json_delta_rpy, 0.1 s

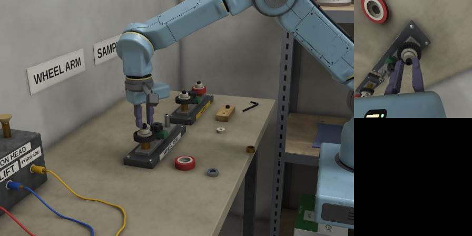R 612 243 957, 1 0 -100, 56 83 1, 20. Camera 190 1119 1337, 33 -87 -36, -94 -34 -3

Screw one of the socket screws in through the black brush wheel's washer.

{"arm": {"position": {"x": -2.4, "y": 0.0, "z": 0.1}, "rotation": {"roll": -0.1, "pitch": 0.0, "yaw": 12.4}}}
